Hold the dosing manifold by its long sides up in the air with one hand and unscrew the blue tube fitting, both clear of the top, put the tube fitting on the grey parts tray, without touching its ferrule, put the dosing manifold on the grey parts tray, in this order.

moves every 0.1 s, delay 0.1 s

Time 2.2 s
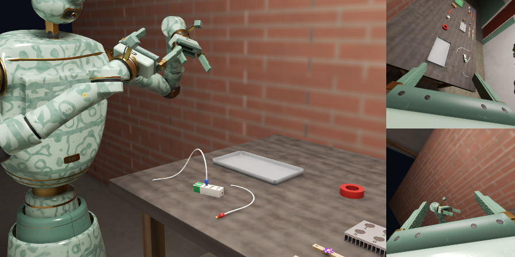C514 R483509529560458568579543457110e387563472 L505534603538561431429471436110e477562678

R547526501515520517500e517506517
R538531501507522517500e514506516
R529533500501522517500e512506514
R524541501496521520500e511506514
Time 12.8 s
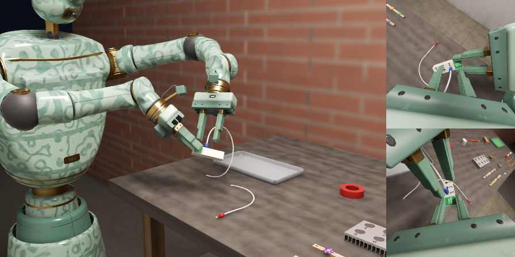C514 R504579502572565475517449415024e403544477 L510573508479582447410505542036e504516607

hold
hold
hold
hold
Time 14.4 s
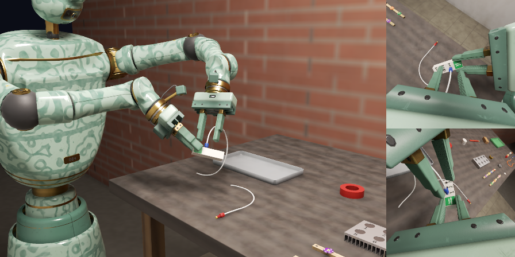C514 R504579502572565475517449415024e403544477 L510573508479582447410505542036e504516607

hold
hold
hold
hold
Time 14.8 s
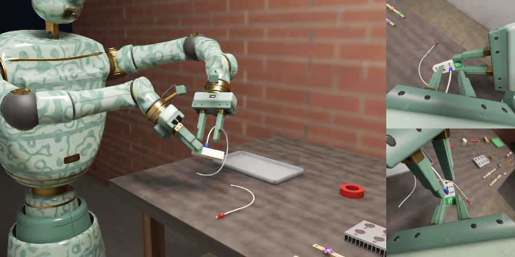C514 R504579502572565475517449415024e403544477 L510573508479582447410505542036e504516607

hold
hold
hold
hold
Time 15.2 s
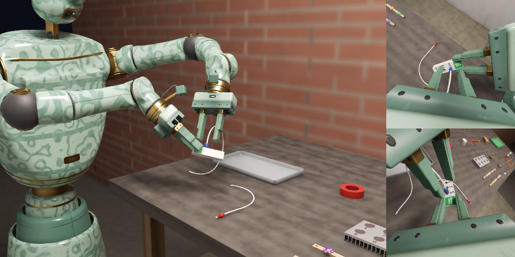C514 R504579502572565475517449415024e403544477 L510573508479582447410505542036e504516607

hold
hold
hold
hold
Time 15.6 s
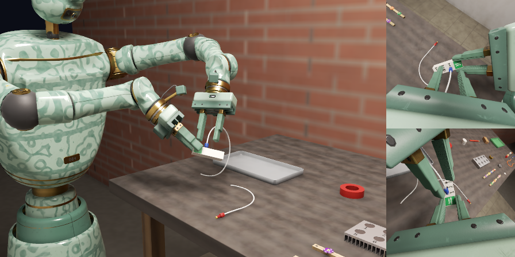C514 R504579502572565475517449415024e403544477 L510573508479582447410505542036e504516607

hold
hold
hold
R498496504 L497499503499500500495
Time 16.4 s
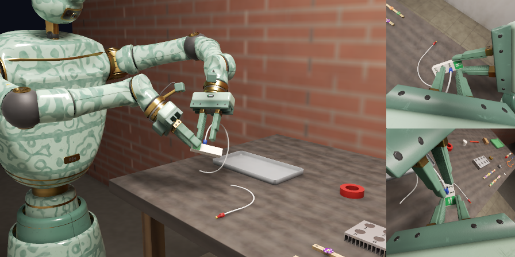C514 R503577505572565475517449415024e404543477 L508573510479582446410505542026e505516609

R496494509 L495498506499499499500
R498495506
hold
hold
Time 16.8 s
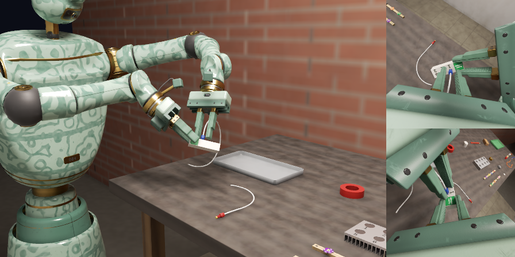C514 R501575508572565475517449415024e404542478 L506573512481581445409507541022e505515612

hold
hold
hold
hold
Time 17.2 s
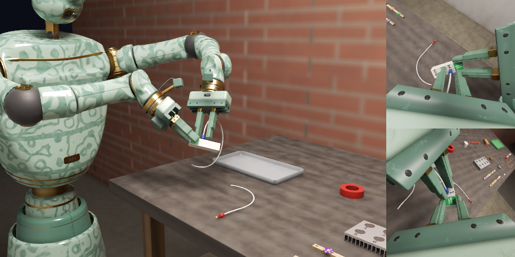C514 R502574508572565475517449415024e404542478 L507573512481581445409506541022e505515612

hold
hold
hold
hold
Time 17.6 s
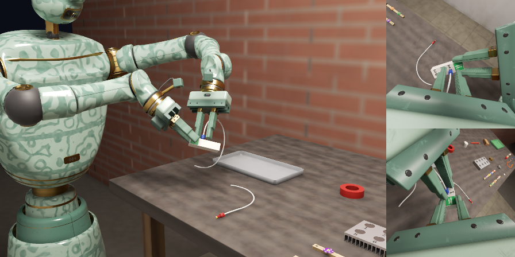C514 R502575508572565475517449415024e404542478 L507573512481581445409506541022e505515612

hold
hold
hold
hold
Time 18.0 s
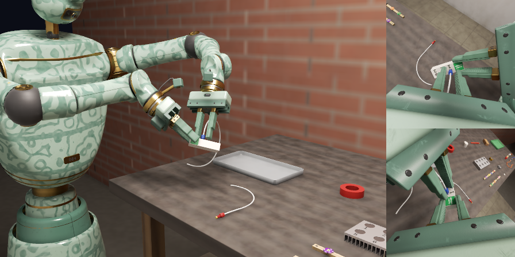C514 R502575508572565475517449415024e404542478 L507573512481581445409506541022e505515612

hold
hold
hold
hold
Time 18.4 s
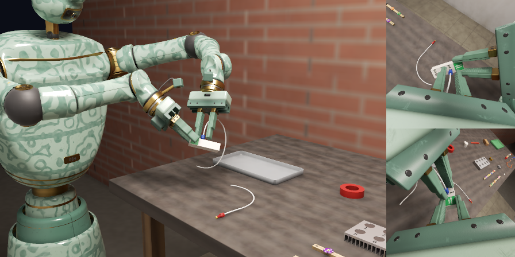C514 R502575508572565475517449415024e404542478 L507573512481581445409506541022e505515612

hold
hold
hold
L499500500500500500497
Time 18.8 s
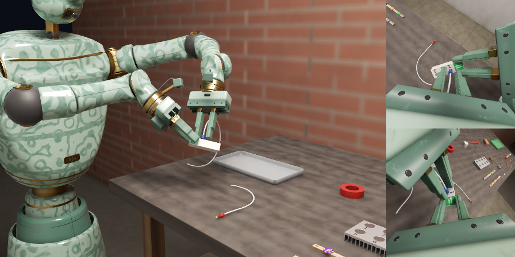C514 R502575508572565475517449415024e404542478 L507573512481581445409506541022e505515612

hold
L499501500500500500478
hold
hold
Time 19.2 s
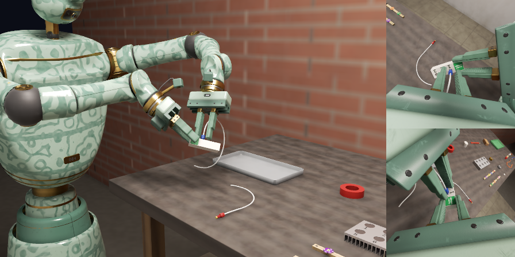C514 R502575508572565475517449415024e404542478 L507573512481581445409506541022e505515612

hold
hold
hold
L499500500501497502500
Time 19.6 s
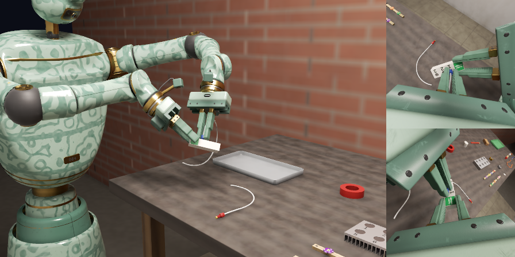C514 R502575508572565475517449415024e404542478 L507573512480581445409506541008e505515612

L499500500504482513500
L499500500508465525500
L499500500511456531500
L499500500511454532500
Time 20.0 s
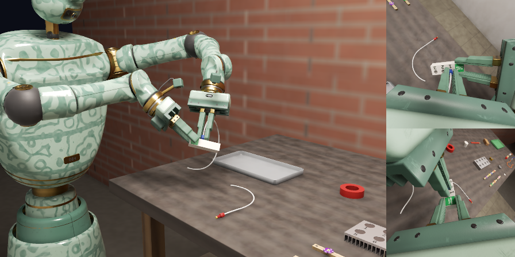C514 R502575508571565475517449415024e404542478 L507573512480581445402487517009e505514612

L500500500511454532500
R499499501 L500499500511454532500e498494498
L500499500512454532500
L500500500512454532500
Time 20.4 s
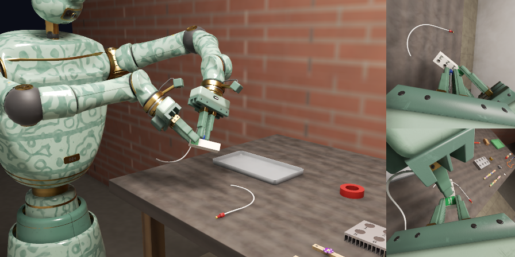C514 R502575508571565475517449415024e405542478 L506573512480581444429449451009e504510611

L499499501511455531500
L500499501511453532500e497492498
L500498501511454532500e498495500
L500498501511454532500e500499501
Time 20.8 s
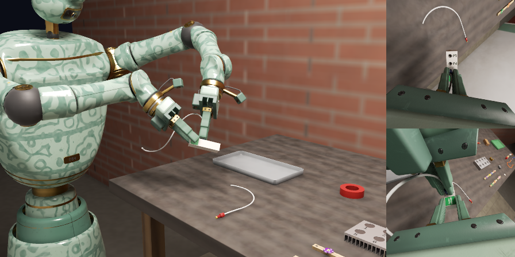C514 R502575509572565475517449415024e404542478 L507573512480581445503444417009e502506609

L500498501511454532500e500499501
L499498502511454533500e500500501
L500497502511454533500e500499501
L500498502511454532500e500499502
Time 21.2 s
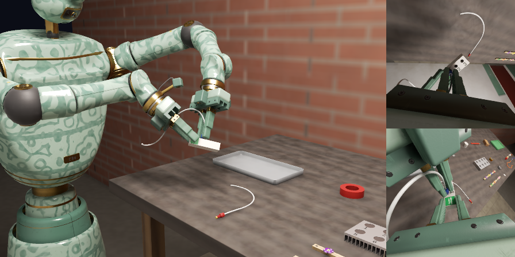C514 R502574509572565475517449415024e404542478 L507573512480581445574476438009e502506609

L500496501511453532500e500498501
L500497501510457530500e499498502
L500497501506472519500
L501499501503489507500
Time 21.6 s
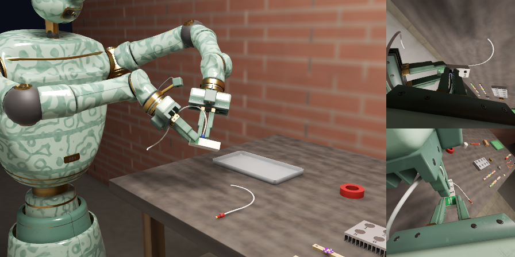C514 R502574508572565476517450415024e404541478 L507572513480581445598517490009e502505610

hold
L500497501500500500500
hold
hold
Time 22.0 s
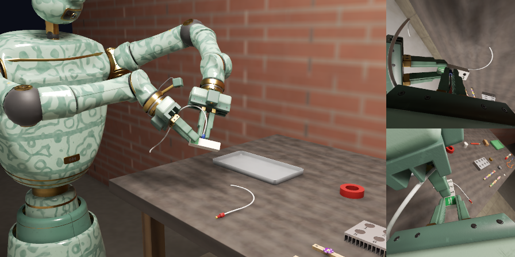C514 R502574508572565475516450415024e404542478 L507573513480581445596528508008e501505609

hold
hold
hold
L499499500
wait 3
L500499501
L499499500
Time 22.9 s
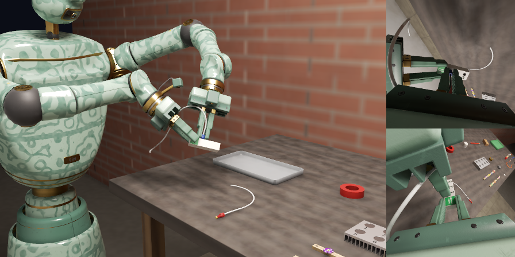C514 R502574508572565475516450415024e404542478 L506573512480581445596528507008e501505609

hold
L499499500
hold
L500498501498507495510
L501497501494524483508
Re500500500 L501497501490539473500e505511506
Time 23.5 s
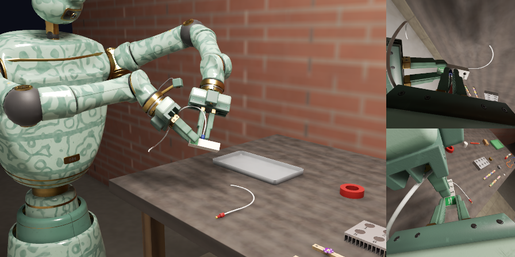C514 R501574508572565475516449415024e404542478 L506573512480581445597526504010e502505609

L500498501489545469500
L500500501489546468500
L499500500489545468500
L499500500489546467500e503510504
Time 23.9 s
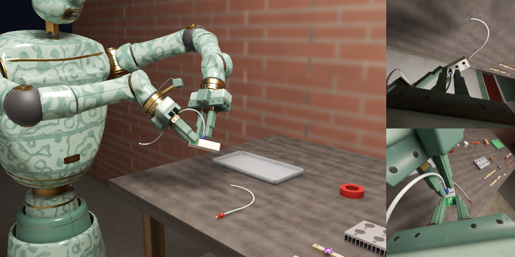C514 R501575508572565475517450415024e404542478 L507573513480581445576477439016e503509611

L499500500489546468500
L500500500489545468500
L500500500489545468500
L499500500489546468500e502508502
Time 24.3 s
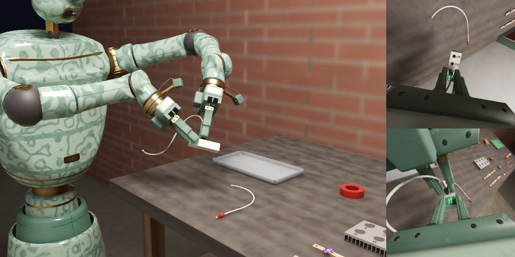C514 R501575508572565475517449415024e404542478 L507573513480581445515447417016e504513612

L499500500489547468500
L499500500489546468500
L499500500488546468500
L499500500488545468500
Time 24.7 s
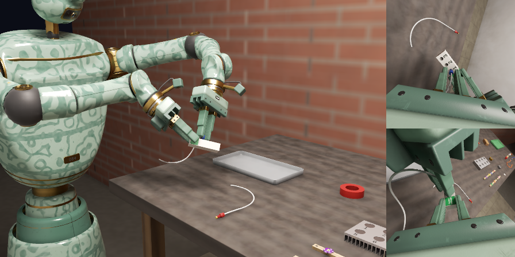C514 R502575508572565475517449415024e404542478 L507573512480581445438446443016e505515612

L500500500489545468500
L499499500489545468500e500499499
L499499499489546468500
L499500500491539473500
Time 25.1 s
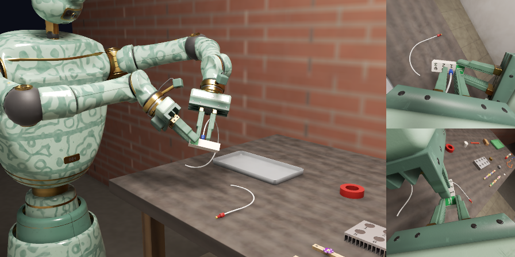C514 R502575508572565475517449415024e404542478 L506573512480581445402486515016e505516613

L500500500495522485500
L500499501498507495500
hold
L499499500500500500483
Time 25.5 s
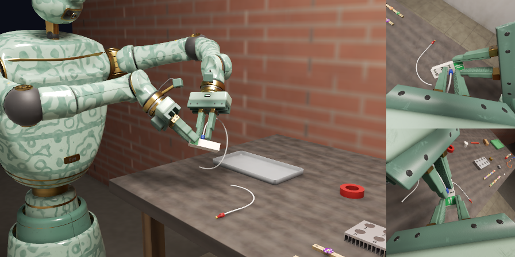C514 R502575508572565475517449415024e404542478 L507573512480581445410507542016e505517612

hold
hold
hold
L499499500501493505500
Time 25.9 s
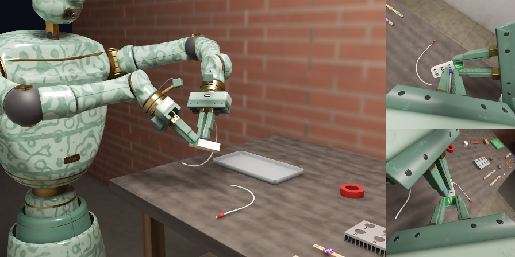C514 R501575508572565475516449415024e404542478 L507573512480581445410506542008e505517612

L500499500505475517500
L500499500509460527500
L500500501511455531500
L499500501511454532500
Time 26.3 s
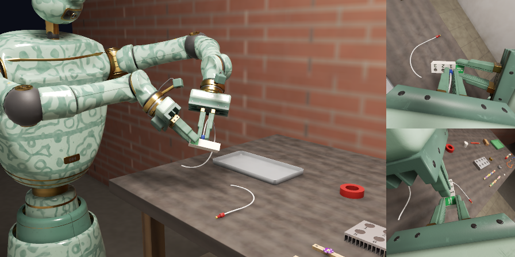C514 R502575508572565475517449415024e404542478 L506573512480581445402478503009e505515612

L500499500511454532500
L500499500512454532500e498494497
L500499500511455532500
L500500501511454532500
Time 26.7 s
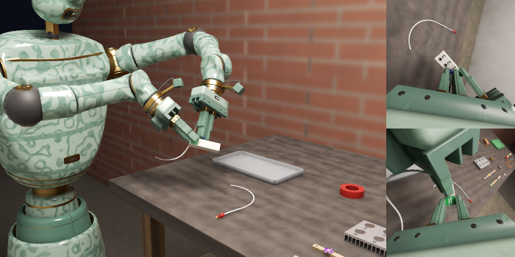C514 R502575508571565475517450415024e405542478 L506573512480581445441445440008e504512611

L500499501511454532500
L499498501511454532500
L500498501511455532500
L500498501511454532500e498494498
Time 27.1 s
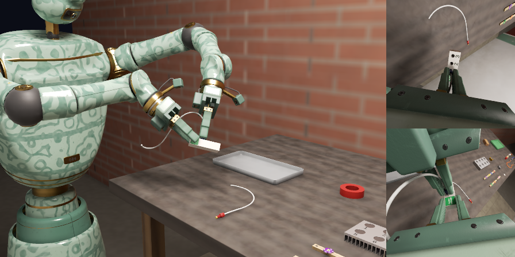C514 R502575508572565475517449415024e405542478 L506573512480581445519448417008e503507610

L500498501511454532500e500499500
L500498502511454532500e500499500
L500498502511454532500e499497500
L500498502511454532500e499497501
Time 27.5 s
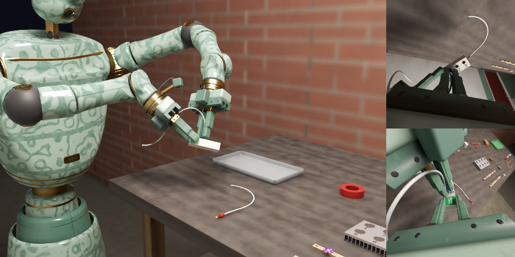C514 R502574509572565475517449415024e404542478 L507573512480581445584485448008e502506610

L500497502511454532500e500499503
L501497502509461527500
L500497502505479515500e500499500
hold
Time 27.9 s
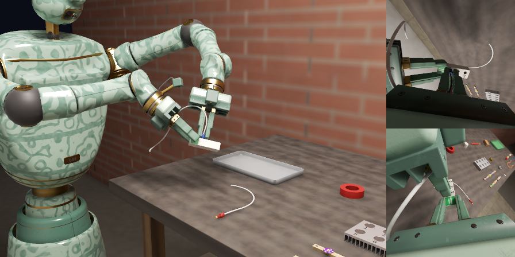C514 R502574509572565476517450415024e404542478 L507572513481581444596527505008e502505610

hold
L500498502500500500500
hold
hold
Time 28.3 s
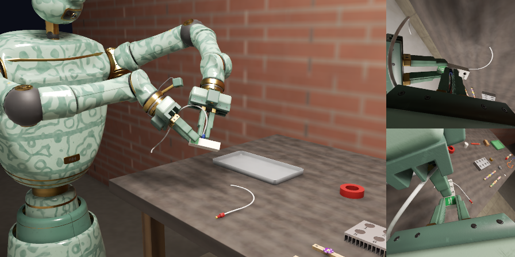C514 R502574509572565476517450415024e404542478 L507572513480581445596528508008e502505610

L499499500500500500500
hold
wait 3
L499499500500500500500
hold
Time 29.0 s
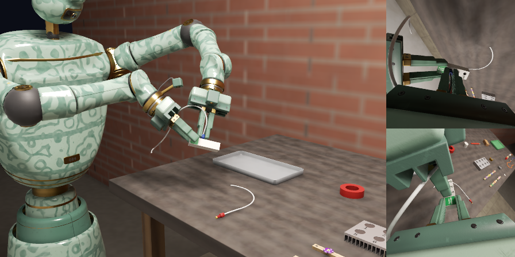C514 R502574509572565475517450415024e404542478 L506573512481581444595529508008e502505609

hold
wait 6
L500498502496520487510
Re500500500 L501498503491538474508e505511506
L501498502489545468500
